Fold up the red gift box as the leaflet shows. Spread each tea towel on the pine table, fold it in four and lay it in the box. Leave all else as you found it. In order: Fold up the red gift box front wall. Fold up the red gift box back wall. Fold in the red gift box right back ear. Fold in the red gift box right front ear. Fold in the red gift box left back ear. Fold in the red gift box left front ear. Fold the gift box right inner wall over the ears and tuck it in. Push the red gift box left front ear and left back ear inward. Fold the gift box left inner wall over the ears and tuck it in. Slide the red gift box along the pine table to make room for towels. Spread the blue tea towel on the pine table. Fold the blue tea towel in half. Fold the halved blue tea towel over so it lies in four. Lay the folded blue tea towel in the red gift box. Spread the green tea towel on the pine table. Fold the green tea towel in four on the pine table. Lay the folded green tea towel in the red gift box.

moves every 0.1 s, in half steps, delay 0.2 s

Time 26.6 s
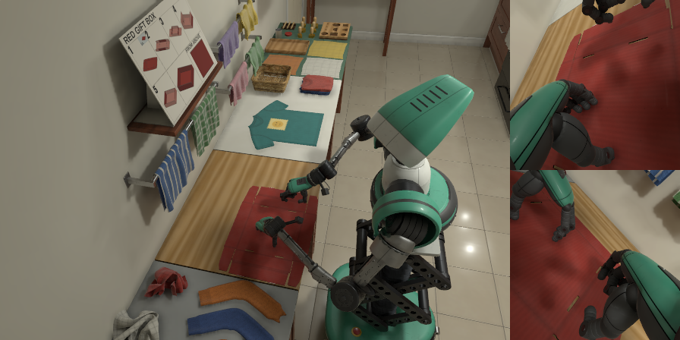C543 R527811527475597499403475497028t516517607i516576608m506544574r490540566l479539560e613770600 L499820494500600501528501404070t515496624i521410625m504411624r488408622l472407608e559789410

R554528446500496518500
R541524454500496513500e518528481
R530520465499498510500e510522485
R515512482
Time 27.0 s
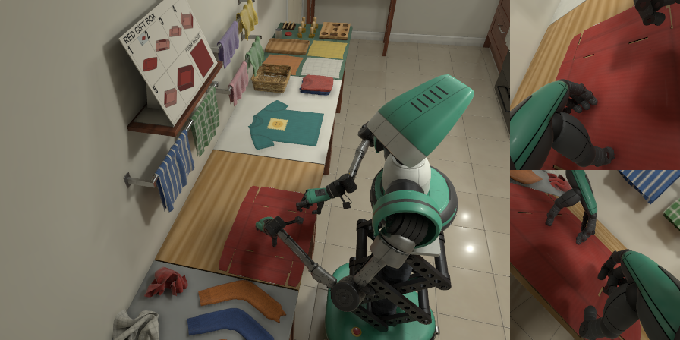C543 R540817516461592497408461494028t516517607i516576608m506544574r490540566l479539560e620777596 L499820494500600501528501404070t515496624i521410625m504411624r488408622l472407608e560789410

hold
hold
hold
hold
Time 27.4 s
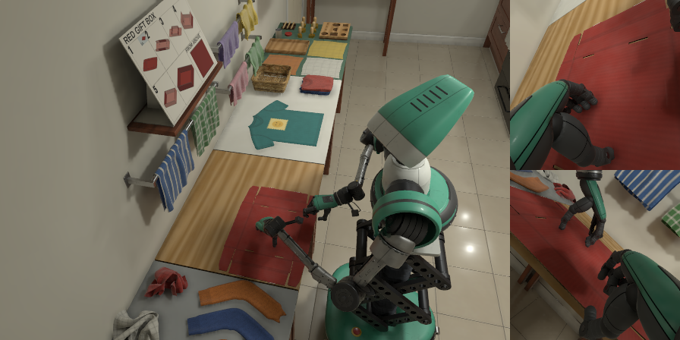C543 R543819512458591497409458494028t516517607i516576608m506544574r490540566l479539560e620779594 L499820494500600501528501404070t515496624i521410625m504411624r488408622l472407608e559789410

hold
R496502502
R494502500
hold
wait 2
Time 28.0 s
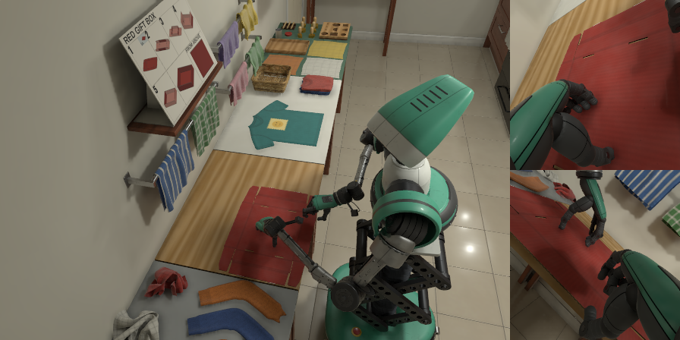C543 R542819512458591497409458494028t516517607i516576608m506544574r490540566l479539560e620779594 L499820494500600501528501404070t515496624i521410625m504411624r488408622l472407608e559789410

R499508502
R499514502
R497522500
R494526500
R490526502
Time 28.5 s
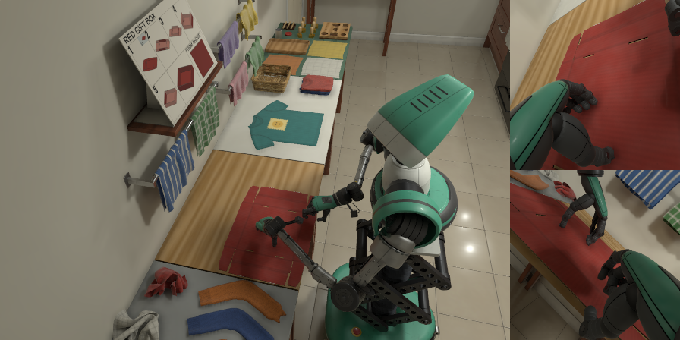C543 R542821513458591497409458494028t516517607i516576608m506544574r490540566l479539560e620780594 L499820494500600501528501404070t515496624i521410625m504411624r488408622l472407608e559789410

R486522504
R485514506
R486504504
hold
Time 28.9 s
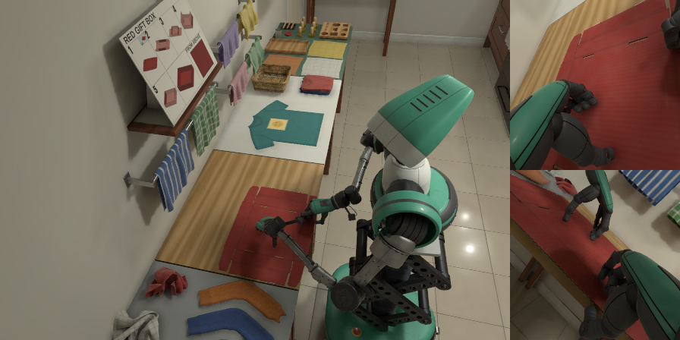C543 R540826513458591497409458494028t516517607i516576608m506544574r490540566l479539560e620780593 L499820494500600501528501404070t515496624i521410625m504411624r488408622l472407608e559789410

hold
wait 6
R497500500
R494500500
R492500501
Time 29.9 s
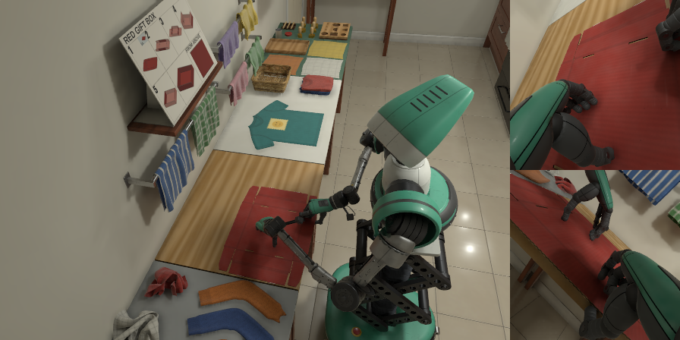C543 R539826513458591497409458494028t516517607i516576608m506544574r490540566l479539560e620780593 L499820494500600501528501404070t515496624i521410625m504411624r488408622l472407608e559789410

R493500502
R493500502
R493500502
R497500500t499501499
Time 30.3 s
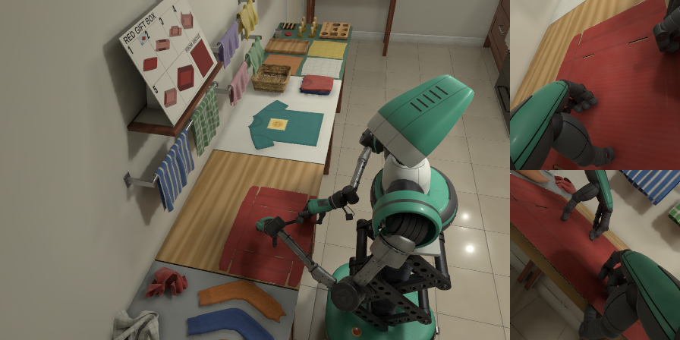C543 R538826514459591497409458494028t517517607i516576608m506544574r490540566l479539560e619780593 L500820494500600501528501404070t515496624i521410625m504410624r488408622l472407608e559789410

hold
R498502499t498502499
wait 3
R497496500
R496492502
R497488503
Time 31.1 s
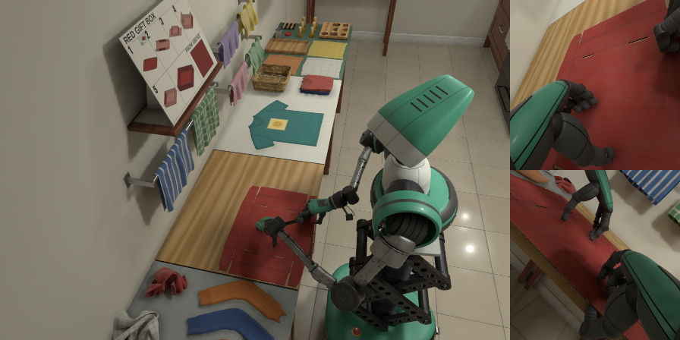C543 R538826513459591497409458494027t516517606i516576608m506544574r490540566l479539560e619780593 L500820494500600501528501404070t515496624i521410625m504410624r488408622l472407608e559789410

R499486502
R497484500500500503500
R496484502
R493484502
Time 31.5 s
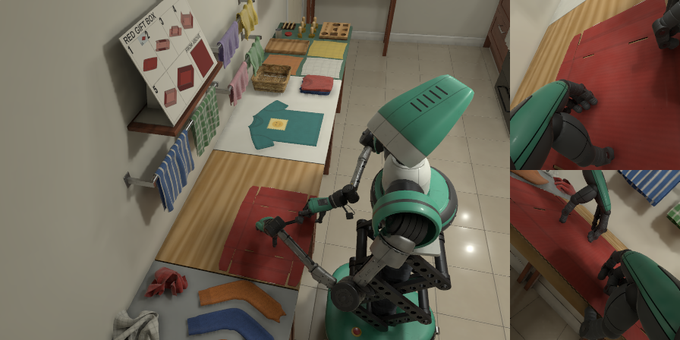C543 R538824514458591497409458494028t516517607i516576608m506544574r490540566l479539560e620780593 L499820494500600501528501404070t515496624i521410625m504411624r488408622l472407608e559789410

R487486502
R485486503500498497500t499503498
R483486504501498496500t499504497
R483486504501500496500t498506496
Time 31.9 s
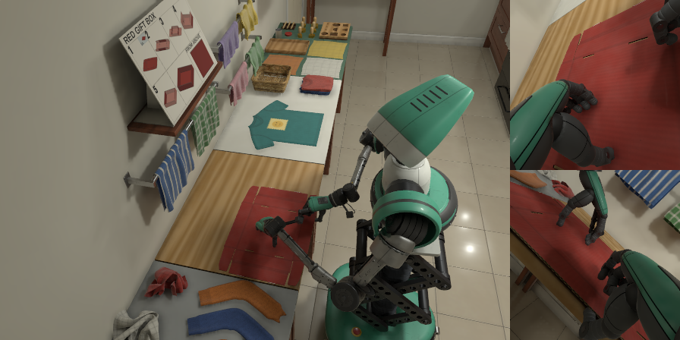C543 R538822514458591497410458494031t517514608i516576608m506544574r490540566l479539560e619779594 L500820494499600501528501404070t515496624i521410625m504410624r488408622l472407608e559789410

R489488501501500493500t498505496 L501516498
R489488501500500494500t499504497
R490488499500500494500 L504514498
R490490499501500493500
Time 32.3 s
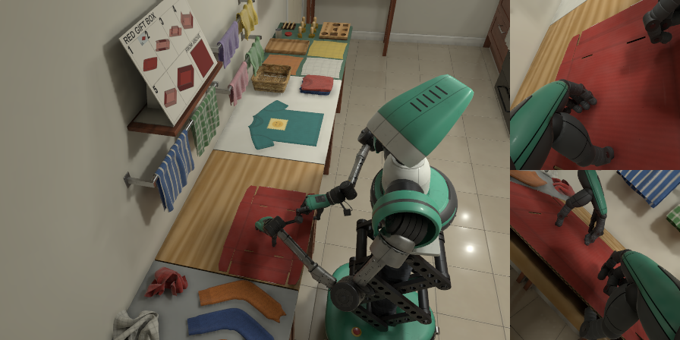C543 R536820515461592497408461493027t515518606i516576608m506544574r490540566l479539560e617779594 L499820494499600501529501404070t515495624i520409625m503410624r488408622l472407608e559789410

R490490499501500493500
R489490501500500494500
R489488501500500494500
R490488499501500493500t500501498
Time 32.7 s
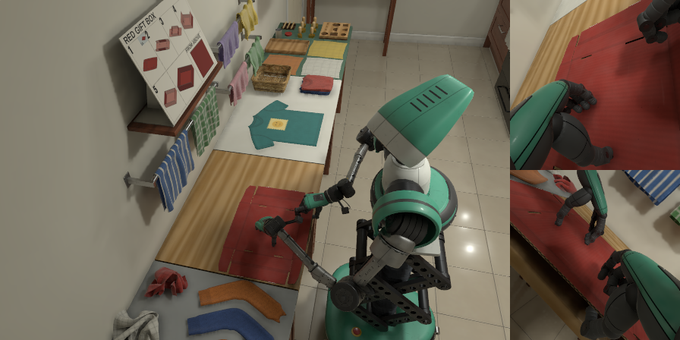C543 R535819515464593498407464493026t515519606i516576608m506544574r490540566l479539560e616778594 L499820494499600501529501404070t514495624i520409625m503410624r488408622l472407608e559789410

R488490498501500493500
R487490500501500493500t501501498
R487488500500500494500t501501499
R489490501500500494500t501500499
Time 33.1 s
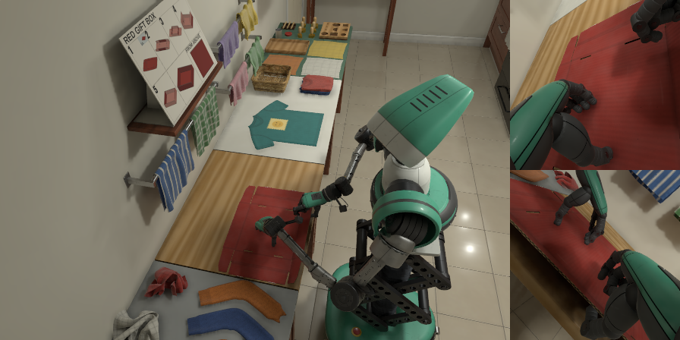C543 R534818515468595498405468493026t515519606i516576608m506544574r490540566l479539560e613778594 L499820494499600501529501404070t513495624i520409625m503410624r488408622l472407608e559789410

R489492501501500493500
R487492500501502493500
R487490500500500494500
R489492501500500494500
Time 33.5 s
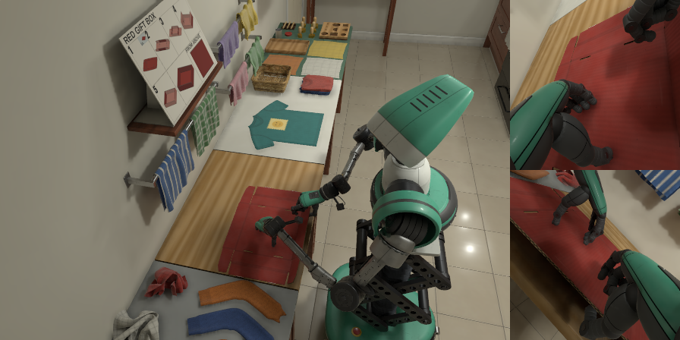C543 R532817516472596498404472493027t516518606i516576608m506544574r490540566l479539560e611778594 L499820494499600501529501404071t513495624i520409625m503410624r488408622l472407608e559789410

R487492502501500493500
R486494501501500493500
R487494500501500493500
R487494500t499501499 L504514498
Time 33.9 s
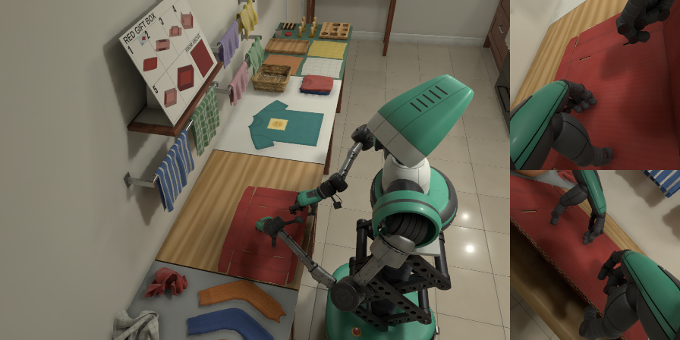C543 R531816516476597498403476493027t517518606i516576608m506544574r490540566l479539560e609777594 L499820494499600501529501404071t513495624i520409625m503410624r488408622l472407608e559789410

R487492500500500494500
R487494502500500494500
R489496501500500494500
R490496499501502496500
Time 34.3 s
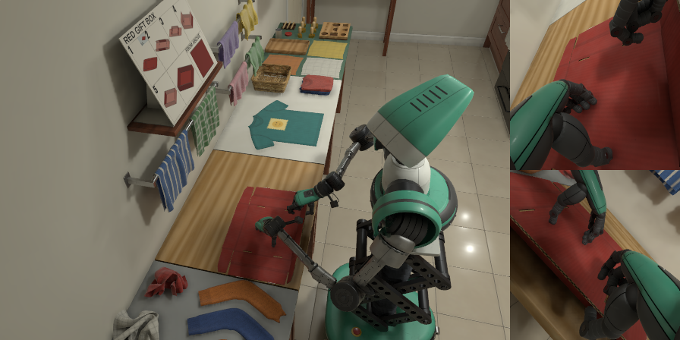C543 R529815516480598498402479493028t516517607i516576608m506544574r490540566l479539560e607777593 L499820494499600500529501404071t513495624i520409625m503410624r488408622l472407608e559789410

R492496501501502496500
hold
hold
hold
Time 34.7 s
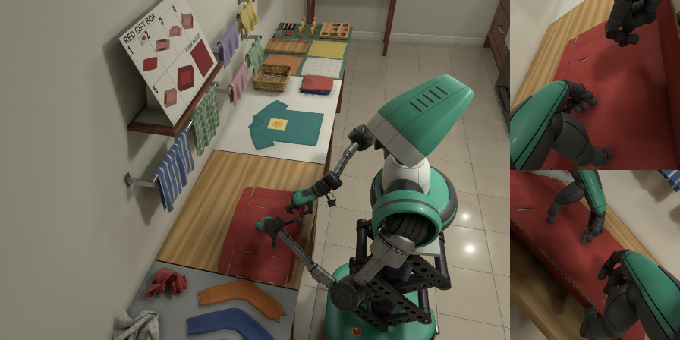C543 R528815517482598499402482493028t516517607i516576608m506544574r490540566l479539560e606777593 L499820494499600500529501404070t513495624i520409625m503410624r488408622l472407608e559789410

hold
Rt501502498
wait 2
L504516498
L504520498
L504524498
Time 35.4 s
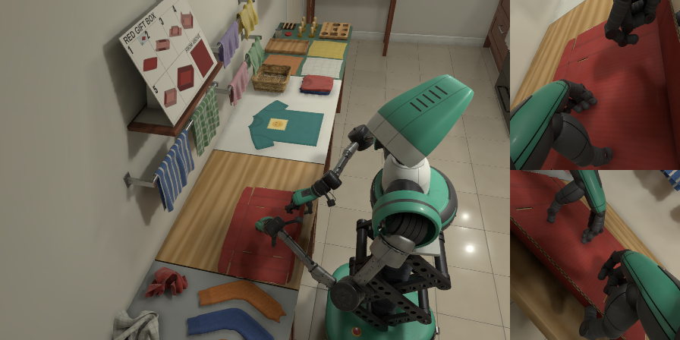C543 R528815517482598499402482493027t517518606i516576608m506544574r490540566l479539560e606777593 L499820494499600500529501404070t513495624i520409625m503410624r488408622l472407608e559789410

hold
Rt499501498 L504526495
hold
L504528495
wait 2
Rt499500499
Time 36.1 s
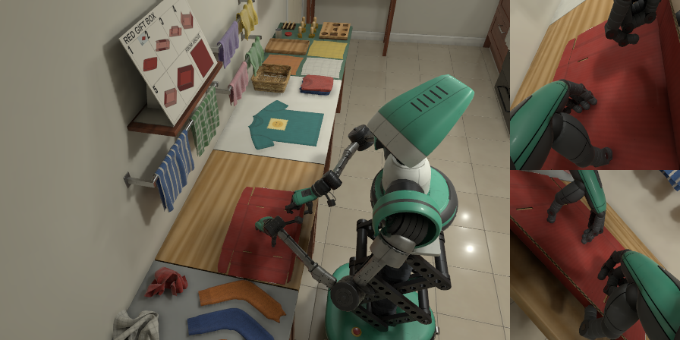C543 R528815517482598499402482493027t516518606i516576608m506544574r490540566l479539560e606777593 L499820494499600500529501404071t513495624i520409625m504410624r488408622l472407608e559789410

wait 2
R493498502500498497500
R492500504500498494500
R489500507501500493500
R485500508501500490500e483490501
R482502509502500488500e479490500
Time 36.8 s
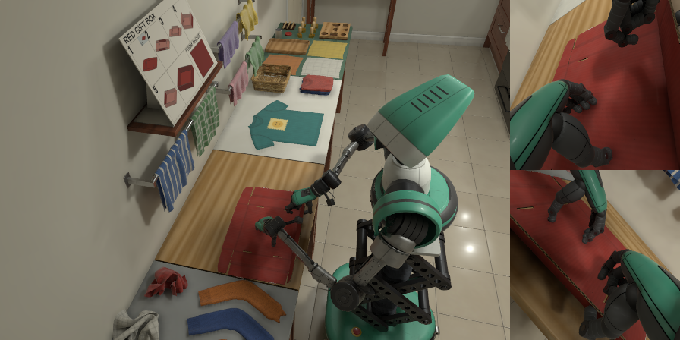C543 R528815517485599499401485493028t517517606i516576608m506544574r490540566l479539560e605776593 L499820494499600500529501404071t513495624i520409625m504410624r488408622l472407608e559789410

R481504510502500488500t498501499
R479504509500500487500t497501499
R478504508500500487500
R478504508502500488500
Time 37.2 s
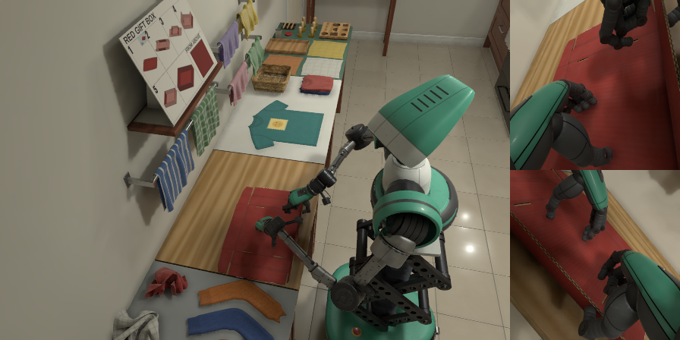C543 R526816518492600499401492492028t518517606i516576608m506544574r490540566l479539560e601775592 L499820494499600500529501404071t513495624i520409625m503409624r488408622l472407608e559789410

R479504509502500488500t497501499
R478506510500500487500
R477508509500500487500t496501499
R479510509501500490500
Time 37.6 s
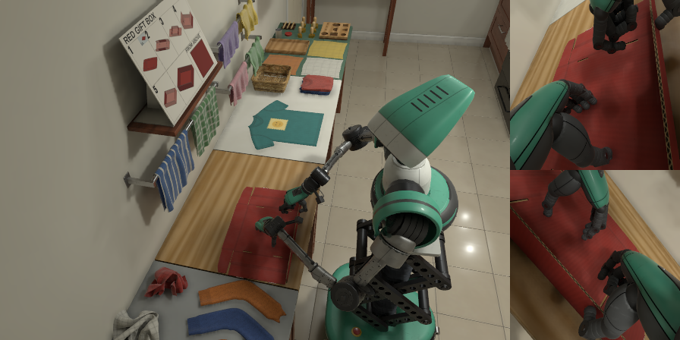C543 R523816519501600500400501492028t517517606i516576608m506544574r490540566l479539560e597775591 L499820494499600500529501404071t513495624i520409625m503409624r488408622l472407608e559789410

R481510507501500490500
R482510509501500493500t496502498
R485508508501500496500
hold
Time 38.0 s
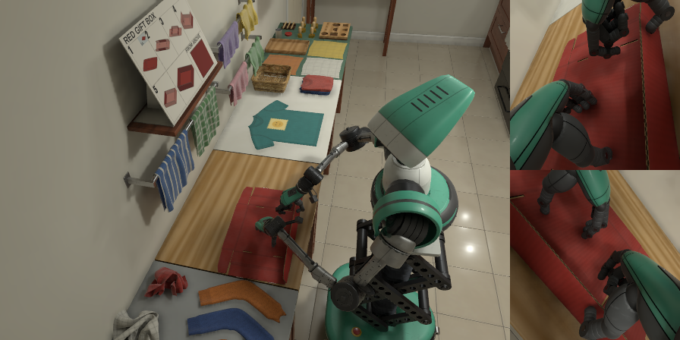C543 R520817519507600500401507492028t516517607i516576608m506544574r490540566l479539560e594775589 L499820494499600500529501404071t513495624i520409625m503410624r488408622l472407608e559789410

hold
hold
hold
hold
R496502505500502500500t498502499
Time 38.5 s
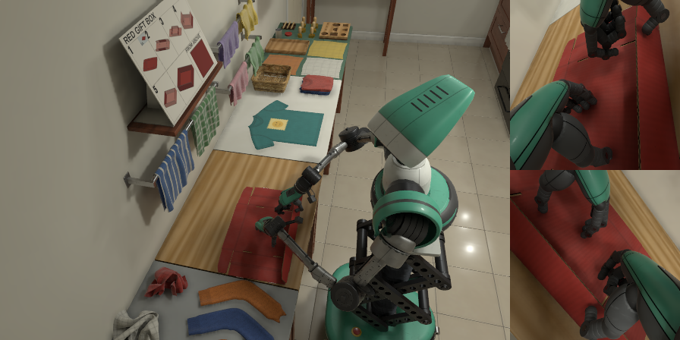C543 R520817520508600501401508493027t515517606i516576608m506544574r490540566l479539560e594775589 L499820494499600500529501404071t513495624i520409625m503410624r488408622l472407608e559789410

R500500506500506500500
R506498502500508503500t498501499
R512496502500510506500
R514498502500512506500t499501499
R517502499499512504500
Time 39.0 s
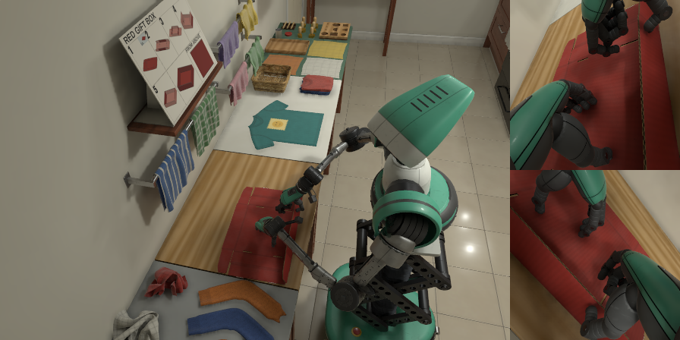C543 R521816520505600500400505498027t515518606i516576608m506544574r490540566l479539560e595775589 L499820494499600500529501404071t513495624i520409625m504410624r488408622l472407608e559789410

R518504497500512503500
R521504494500512503500t500500499
R523504491500514503500
R523504491500514503500t501499500
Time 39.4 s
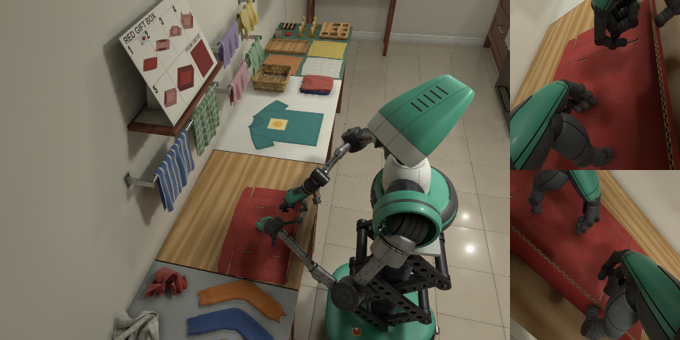C543 R526816519502600500400502507026t515519606i516576608m506544574r490540566l479539560e598777589 L499820494499600500529501404071t513495624i520409625m504410624r488408622l472407608e559789410

R519504490502510501500
R514504493502506501500t502498500
Rt501499500
hold
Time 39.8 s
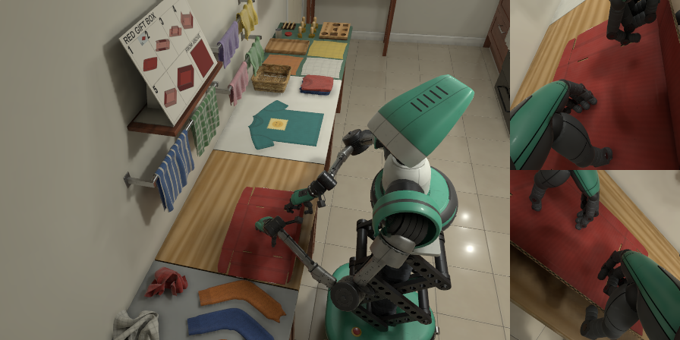C543 R530816518499600500401499515027t516518606i516576608m506544574r490540566l479539560e599779588 L499820494499600500529501404071t513495624i520409625m504410624r488408622l472407608e559789410

R497502500t500499500
hold
hold
hold
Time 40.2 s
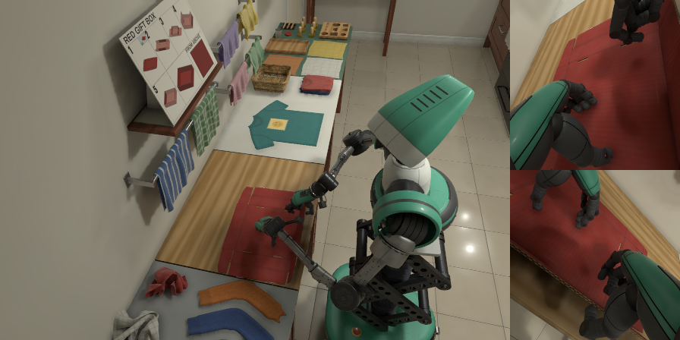C543 R530817518499600500401499515027t516518606i516576608m506544574r490540566l479539560e599779588 L499820494499600500529501404071t513495624i520409625m504410624r488408622l472407608e559789410

R494502500
R492502504500496500500
R488500505500494500500e497488510
R485500508500494500500
R484500507498492499500
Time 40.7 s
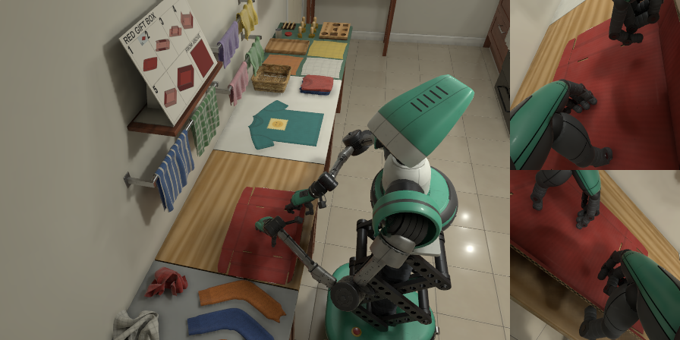C543 R530817518499600500401499513028t516517606i516576608m506544574r490540566l479539560e599778588 L499820494499600500529501404071t513495624i520409625m504410624r488408622l472407608e559789410

R484502507500490497500
R482500506500490497500t499501500
R482500506500492497500
R481500505500492497500
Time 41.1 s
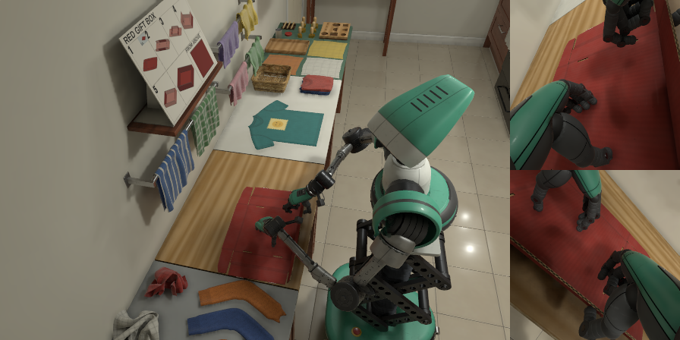C543 R527817519500600500400500507028t517517607i516576608m506544574r490540566l479539560e598776590 L499820494499600500529501404071t513495624i520409625m504410624r488408622l472407608e559789410

R481502505500492497500
R482502503500492497500
R480502502500492497500t498501499
R476504503500492497500
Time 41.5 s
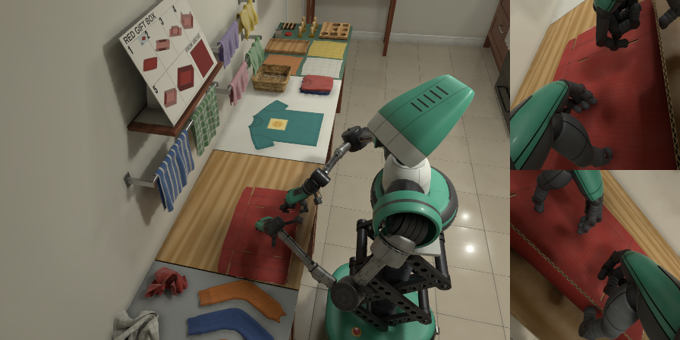C543 R524816520502600500400502501028t517517607i516576608m506544574r490540566l479539560e597775590 L499820494499600500529501404071t513495624i520409625m504410624r488408622l472407608e559789410

R475506505500492497500
R475510505500492497500
R472512505500492497500t498502499
R474514507
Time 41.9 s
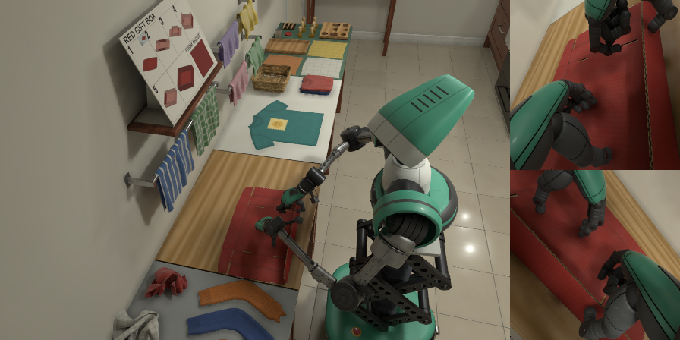C543 R521817520504600500400504495028t517517607i516576608m506544574r490540566l479539560e595775590 L499820494499600500529501404071t513495624i520409625m504410624r488408622l472407608e559789410

R476514506t498503499
R482512506
R482512506 L504526498
Rt497504499 L504528498
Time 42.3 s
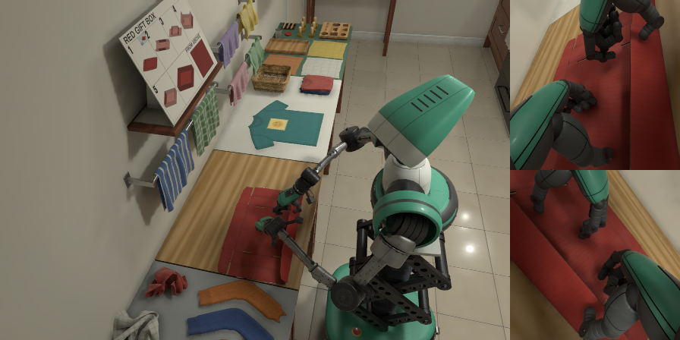C543 R517819521505600500400505492029t517516607i516576608m506544574r490540566l479539560e594775589 L499820494499600500529501404071t512495624i520409625m503410624r488408622l472407608e559789410

hold
L504530498
Rt497505498
hold
hold
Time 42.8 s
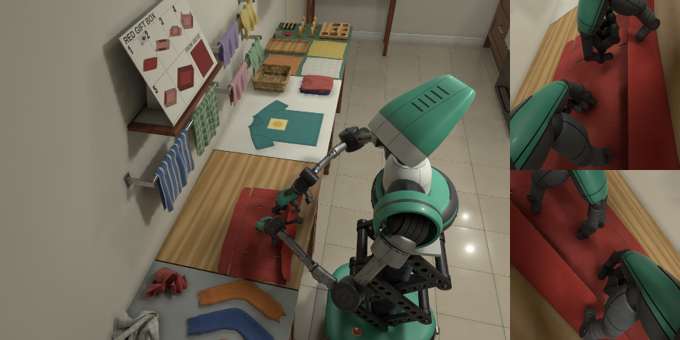C543 R516819521505600500400505492028t516516607i516576608m506544574r490540566l479539560e594775589 L499820494498600500529501404070t512495623i520409625m503410624r488408622l472407608e559789410

R495504503500502500500
R502498504499506502500
R510490501500510503500t498505498
R520486498500512503500t498503499
R525492495500512503500
R526498493500512503500t499500500 L505528497
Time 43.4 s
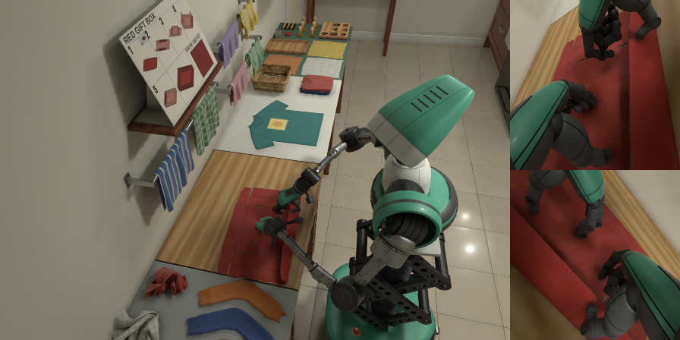C543 R518817521504600500400504497025t515520605i516576608m506544574r490540566l479539560e595775589 L499820494499600500529501404071t512495623i520410625m504410624r488408622l472407608e559789410

R528502492500512503500t500499500
R528502492500512503500t501499501e507506498
R529502490502514501500t501498501e505506497
R526502491502512501500t502498501e505508494
